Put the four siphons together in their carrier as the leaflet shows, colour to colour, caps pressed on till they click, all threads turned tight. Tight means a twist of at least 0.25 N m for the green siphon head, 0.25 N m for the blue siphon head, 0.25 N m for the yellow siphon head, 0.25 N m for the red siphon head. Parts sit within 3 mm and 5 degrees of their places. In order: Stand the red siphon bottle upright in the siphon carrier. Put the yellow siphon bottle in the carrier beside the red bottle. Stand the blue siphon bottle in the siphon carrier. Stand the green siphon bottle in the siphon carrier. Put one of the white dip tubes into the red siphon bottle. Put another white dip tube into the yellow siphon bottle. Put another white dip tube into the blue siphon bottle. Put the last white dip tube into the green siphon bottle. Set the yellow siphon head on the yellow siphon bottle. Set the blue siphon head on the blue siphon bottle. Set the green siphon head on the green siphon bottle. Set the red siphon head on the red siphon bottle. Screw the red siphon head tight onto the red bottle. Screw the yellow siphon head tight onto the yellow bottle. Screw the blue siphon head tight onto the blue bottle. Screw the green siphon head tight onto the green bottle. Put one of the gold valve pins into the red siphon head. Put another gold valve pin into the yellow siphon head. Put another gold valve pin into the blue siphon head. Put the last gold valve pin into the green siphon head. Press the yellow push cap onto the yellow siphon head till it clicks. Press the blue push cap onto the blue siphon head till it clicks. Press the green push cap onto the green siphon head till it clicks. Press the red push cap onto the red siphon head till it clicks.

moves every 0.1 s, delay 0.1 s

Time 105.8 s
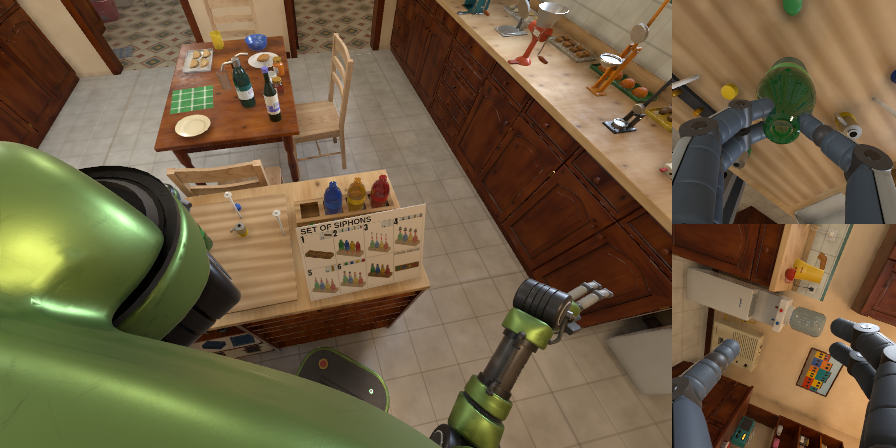C558 R648660293594524525512410541079t500451646i512548647m488548647e551657219 L364686369497600495556506582019t500519645i512483646m488482646e419645300

L501480499t500484494
L509466502t500483493i500515494
L523455506t500481492i500517493m500518493
L539450511t500478490i500519492m500520492
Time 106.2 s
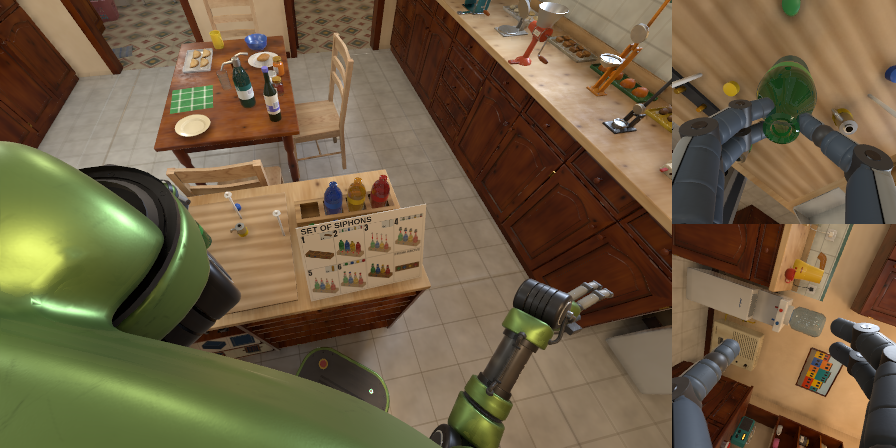C558 R648659293594524525512410541079t500451646i512548647m488548647e552657219 L366681369497600495556506582019t500519644i512483646m488482647e419645300

L551452514t500477490i500520492
L557456517
L559460518i500519492
L560461518
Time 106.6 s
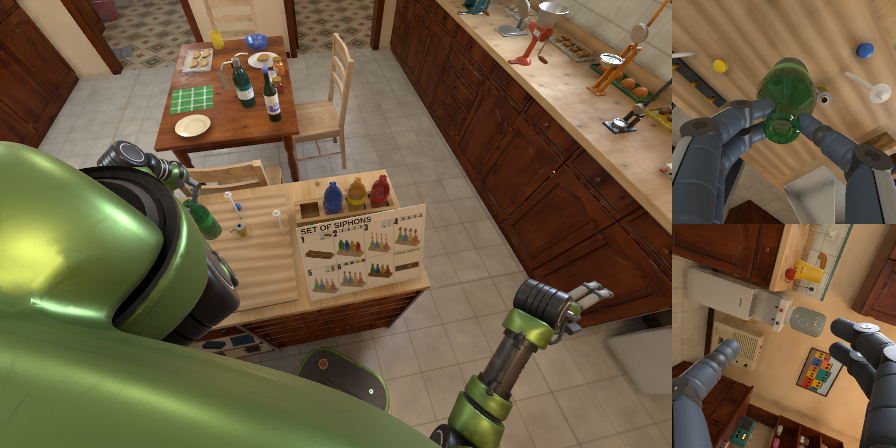C558 R648660293594524525512410541079t500451646i512548647m488548647e551657219 L381666375496600495556506582019t500519644i512484646m488483646e423646303

L560462518
L560462518
L561461518
L561461518
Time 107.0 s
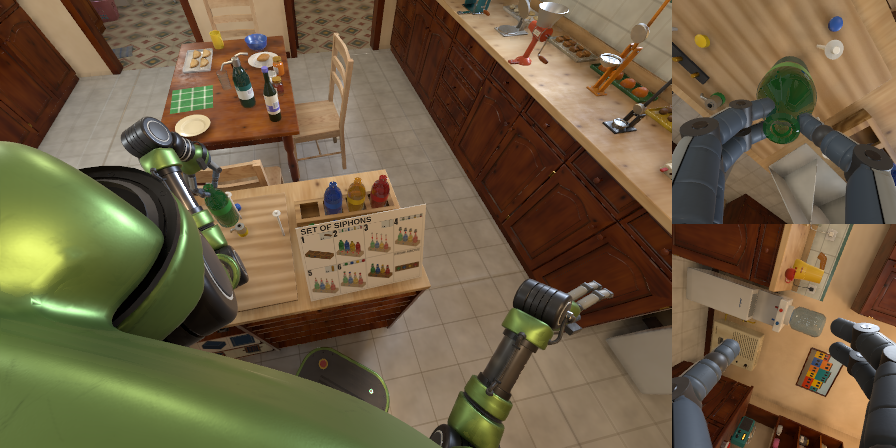C558 R648659293594524525512410541079t500451646i512548647m488548647e551657219 L400655381496600495556506582019t500519644i512484646m488483646e429646307

L561461518
L561462518
L561462518
L562466518
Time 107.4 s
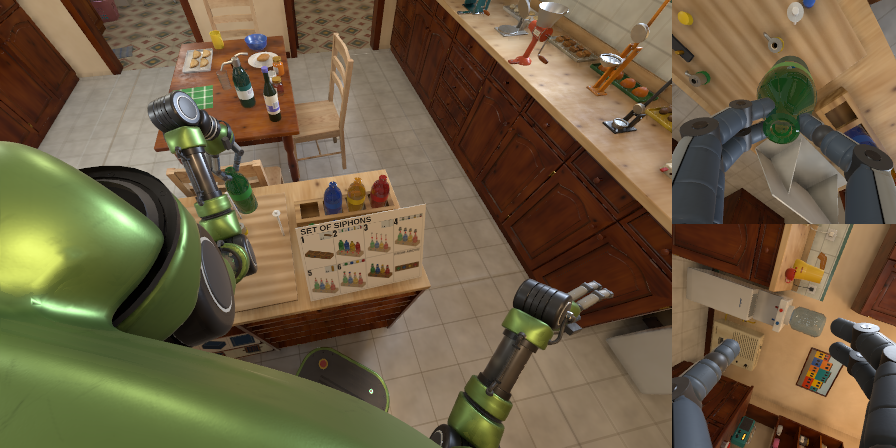C558 R648660293594524525512410541079t500451646i512548647m488548647e551657219 L419643388496600495556506582019t500519644i512484646m488483646e434643314

L563471519
L565483519
L565499519
L562517518
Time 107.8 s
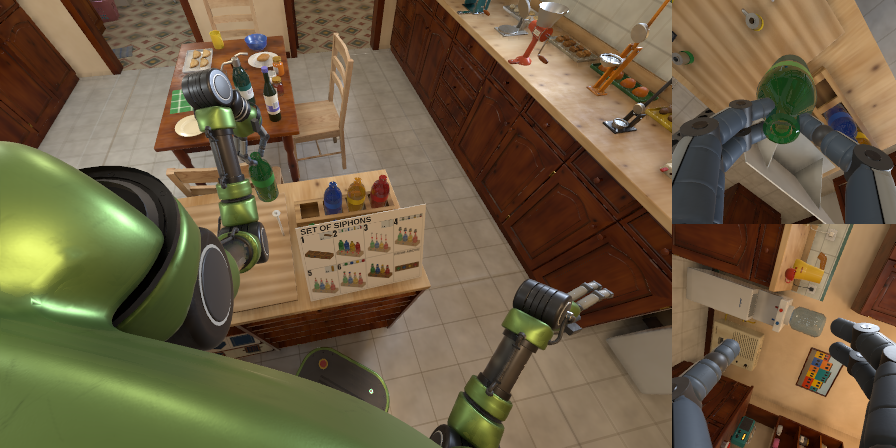C558 R648660293594524525512410541079t500451646i512548647m488548647e551657218 L440636395497600495556506582019t500519644i512484646m488483646e441640322

L556532516
L550544514
L545551513
L539553511
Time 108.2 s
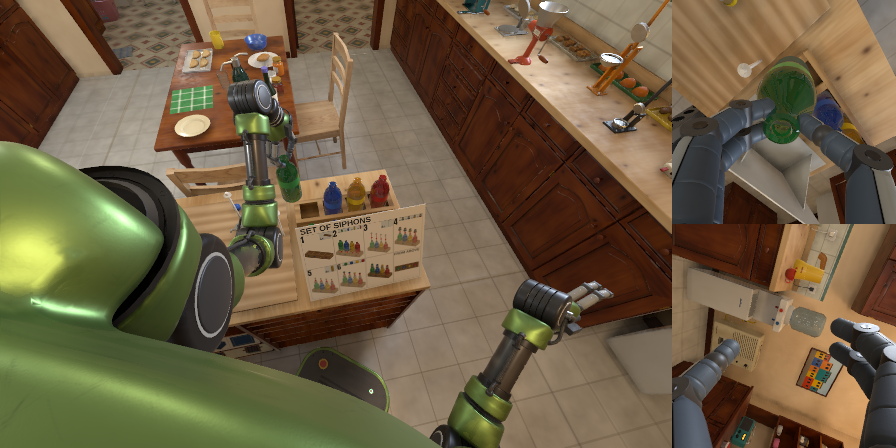C558 R648660293594524525512410541079t500451646i512548647m488548647e551657218 L457647401497600494556507582019t500519644i512484646m488483646e450641321

L533553509
L524548506
L514541503
L506529500
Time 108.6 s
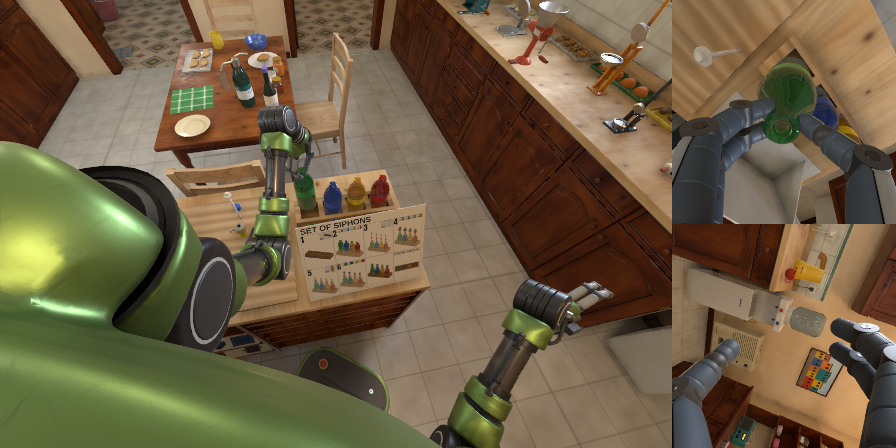C558 R648660293594524525512410541079t500451646i512548647m488548647e551657218 L468664404497600494556507582019t500519644i512484646m488483646e455645315

L502516499
hold
hold
L500498498
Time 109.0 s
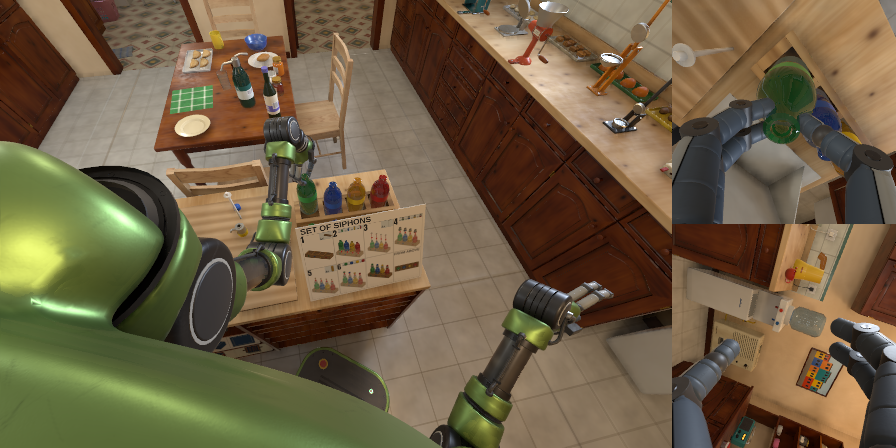C558 R648660293594524525512410541079t500451646i512548647m488548647e551657218 L469671404497600495556506582019t500519644i512484646m488483646e455646313

hold
hold
L500498498
L500500498499500500500
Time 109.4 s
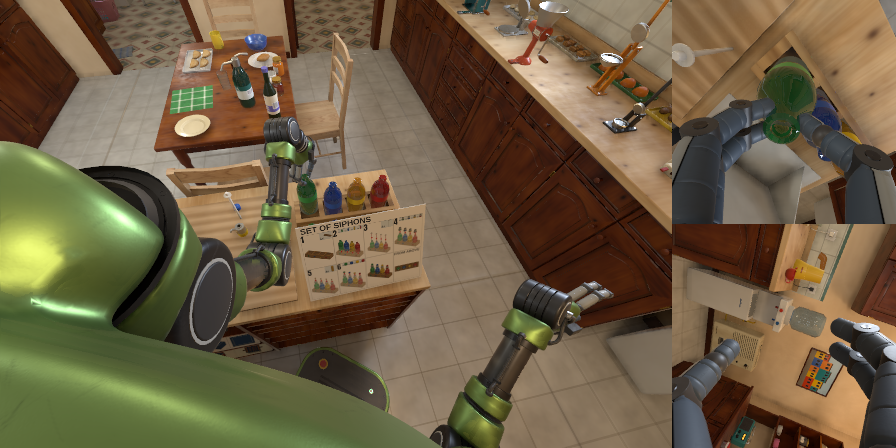C558 R648660293594524525512410541079t500451646i512548647m488548647e551657218 L469671404497600495556506582019t500519644i512484646m488483646e455646312

L500502498
L500503499
L500504499
L500505499
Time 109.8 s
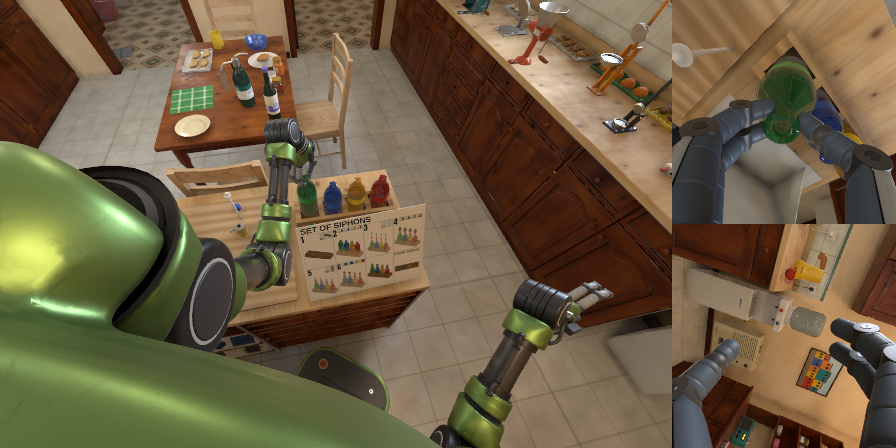C558 R648660293594524525512410541079t500451646i512548647m488548647e551657218 L469672404497600494556507582019t500519644i512484646m488483646e455646312

L500505498
L500505498
L500504498
L500504498
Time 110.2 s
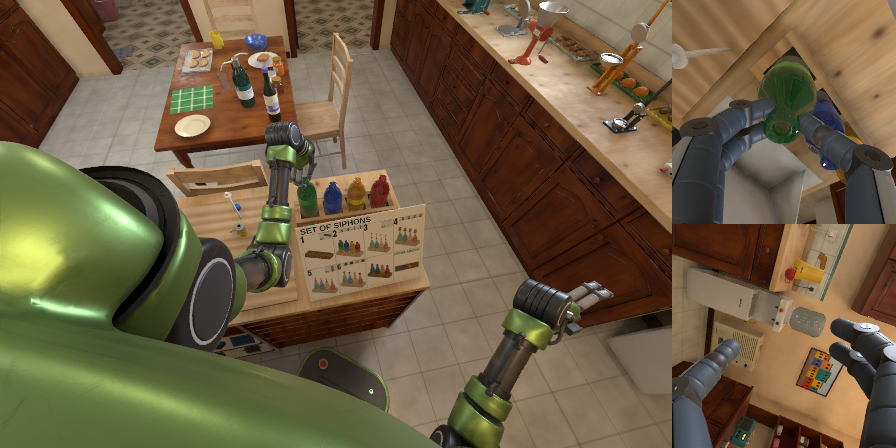C558 R648660293594524525512410541079t500451646i512548647m488548647e551657218 L469675404497600494556507582019t500519644i512484646m488483646e455647312

L500504498
L500505498
L500505499
L500505499
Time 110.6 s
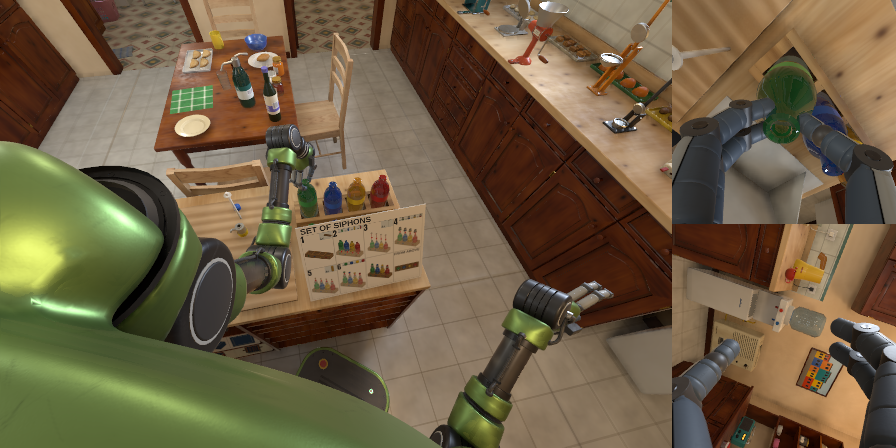C558 R648660293594524525512410541079t500451646i512548647m488548647e551657218 L468677404497600494556507582019t500519644i512484646m488483646e455647311

L500504499
L500504499
L500504498
L500505498
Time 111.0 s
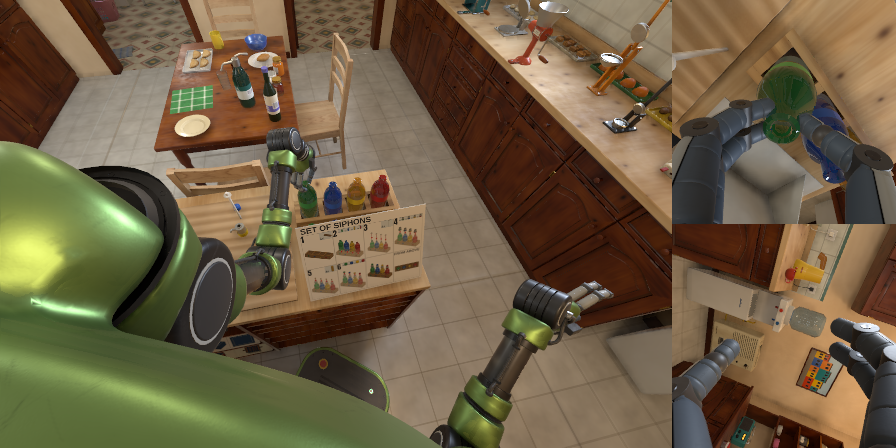C558 R648660293594524525512410541079t500451646i512548647m488548647e551657218 L468680404497600494556507582019t500519644i512484646m488483646e455647310

L500505498
L501505499
L501504499
L501505498
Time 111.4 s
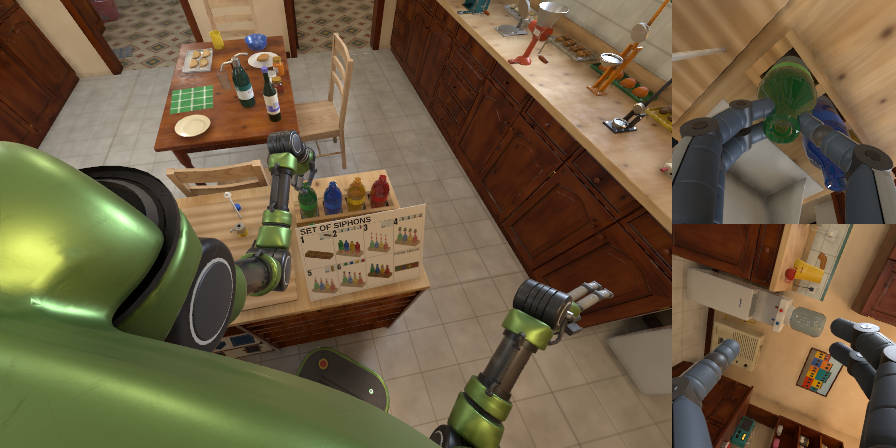C558 R648660293594524525512410541079t500451646i512548647m488548647e551657218 L469682404497600494556507582019t500519644i512484646m488483646e455648310

L500505498
L500505498
L500504499
L500502499t500478490m500521491
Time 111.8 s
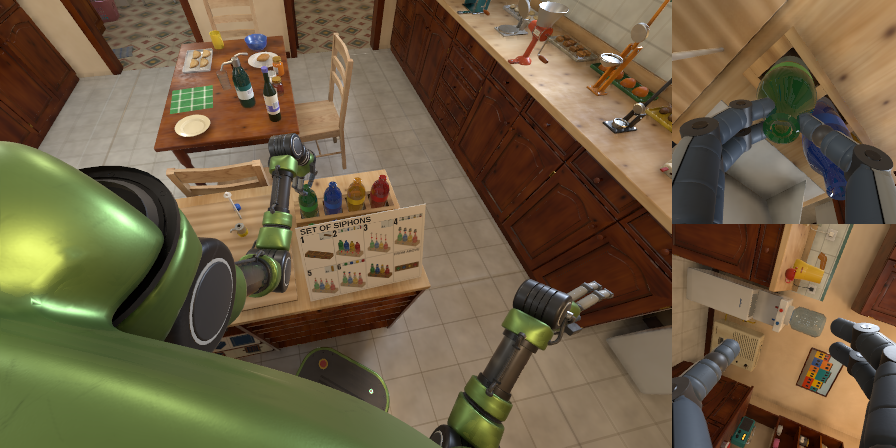C558 R648660293594524525512410541079t500451646i512548647m488548647e551657218 L469685404497600494556507582019t500519644i512484646m488483646e455648309

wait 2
L500501498t500482493i500516494m500517494
Lt500493498i500506498m500506498
Lt500501500i500499500m500499500
Lt500502500i500498500m500498500
Lt500502500i500497500m500497500
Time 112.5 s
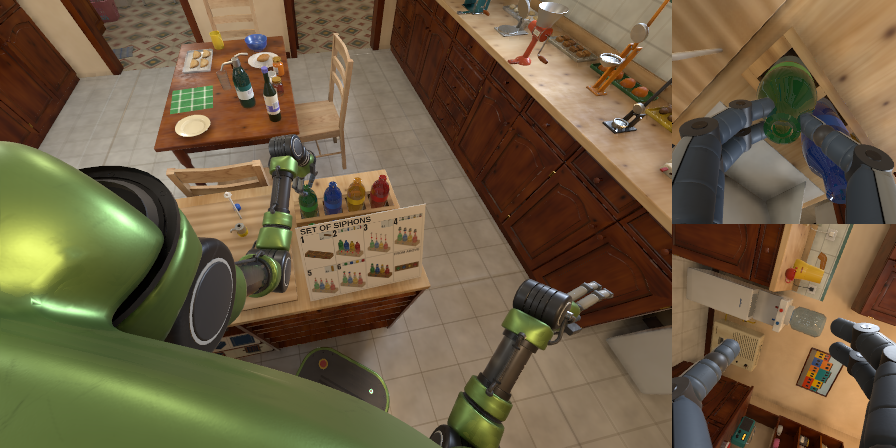C558 R648660293594524525512410541079t500451646i512548647m488548647e551657219 L469686405497600494556507582021t500521645i512483646m488482647e455648309

L500500498t500503500i500496500m500496500
Lt500510500i500487500m500490500
Lt500511500i500489500m500491500
Lt500506500i500493500m500493500
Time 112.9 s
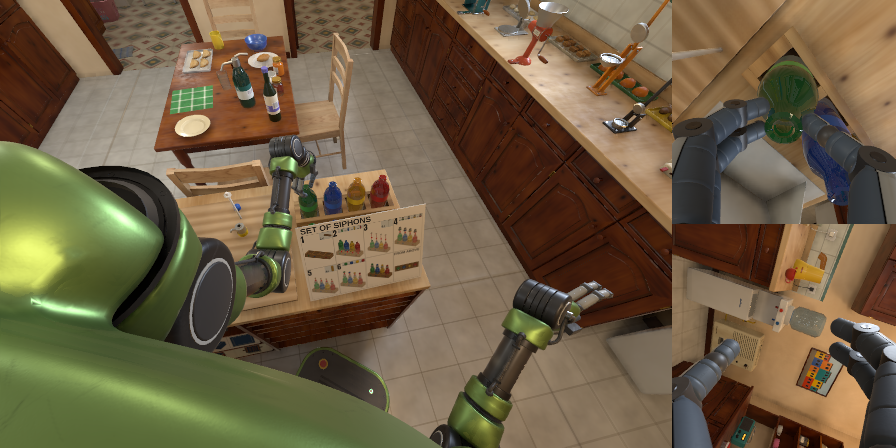C558 R648660293594524525512410541079t500451646i512548647m488548647e551657219 L469686404497600494556507582032t500526645i512477647m488477647e455648309

Lt500501500
L500498499
L500488499
L499476498500501501500
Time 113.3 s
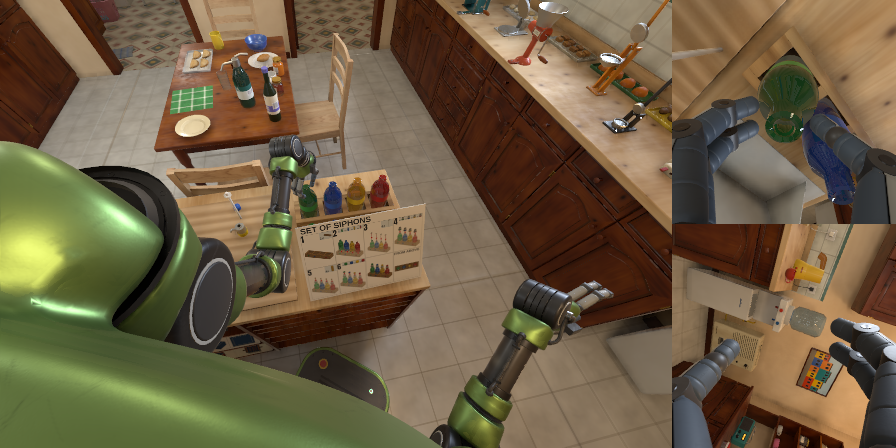C558 R648660293594524525512410541079t500451646i512548647m488548647e551657219 L469686404497600494556507582044t500532645i512470647m488470647e455648309

L493464493501503501500
L484458485501505500500
L471465473501508500500
L460477463501512499500
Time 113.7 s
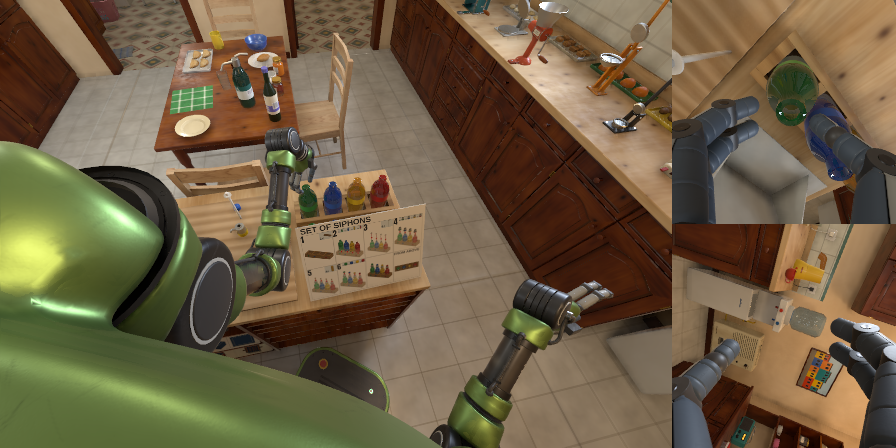C558 R648660293594524525512410541079t500451646i512548647m488548647e551657219 L467677403496600495558507581044t500531645i512470647m488470647e454648310

L453490456501514499500
L451499455501515499500
L455509458501514499500
L461516464500512499500
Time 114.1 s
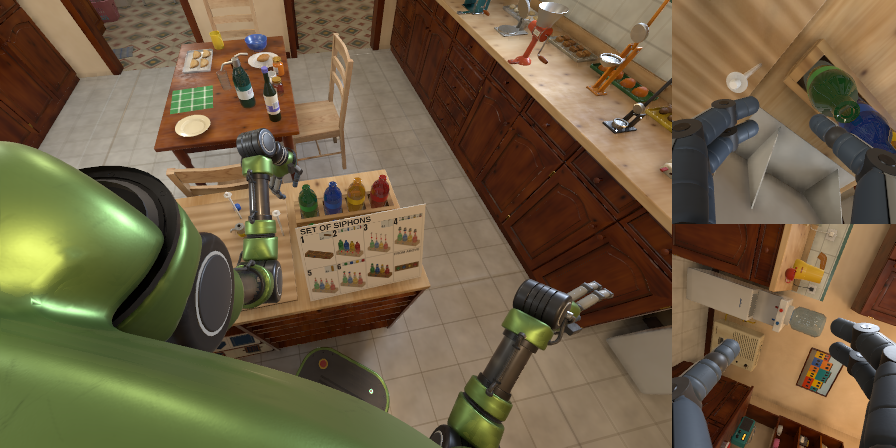C558 R648660293594524526512410541079t500451646i512548647m488548647e551657219 L453671391496600497569505572044t500531645i512470647m488470647e450651302

L474523475500508500500
L486526486500505500500
L495521493
hold
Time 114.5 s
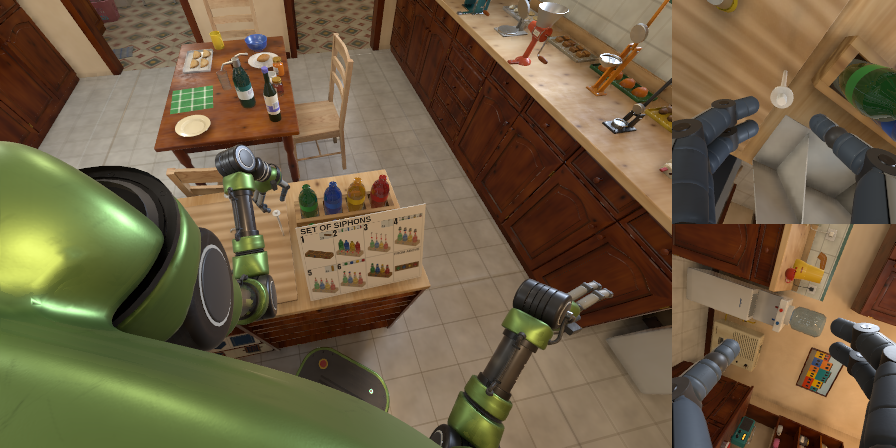C558 R648660293594524526512410541079t500451646i512548647m488548647e551657219 L443678382497600498577504564044t500531645i512470647m488470647e448654293

L499504498
hold
hold
hold
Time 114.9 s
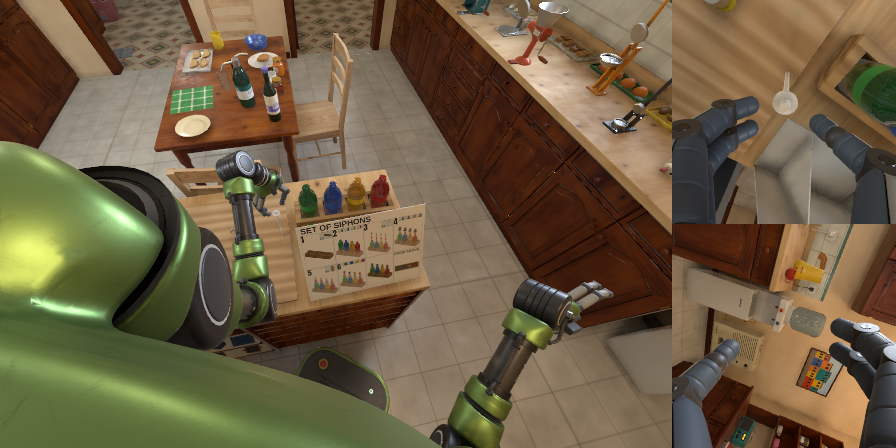C558 R648660293594524525512410541079t500451646i512548647m488548647e551657219 L443681381497600498577504564044t500531645i512470647m488470647e448654292

L500504500t500496501i500505500m500505500
L499509500
L499514500t500496500i500505500m500505500
L499516500t500499500i500501500m500501500
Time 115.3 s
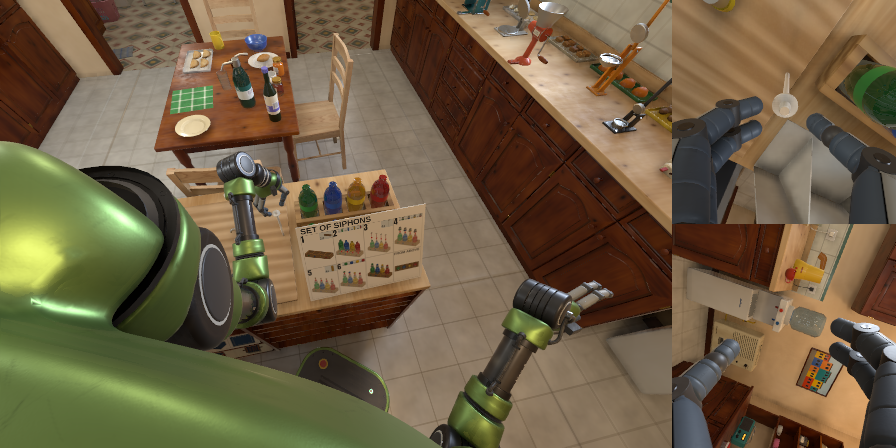C558 R648660293594524525512410541079t500451646i512548647m488548647e551657219 L443683381497600498577504564037t500528646i512474647m488474647e448654292

L500514499t500492498i500506499m500506499
L500511499500499500500t500497500i500502500m500502500
Lt500492498i500506499m500506499
L500503499t500501500i500499500m500499500
